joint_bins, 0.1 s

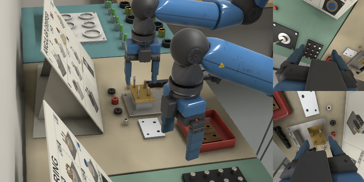R joints -6 15 87 0 -102 -81, 528 -169 95, 0 0 -100, 100 -6 0, 68. L joints 0 18 95 0 -114 14, 534 217 163, 0 0 -100, 24 -97 0, 94. Torso joints 803. Base. Camera 819 961 770, -20 -83 -52, -98 22 4

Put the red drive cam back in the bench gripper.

130 135 120 128 129 161 81 128 128 128 128 128 128 255 128 128 128 128
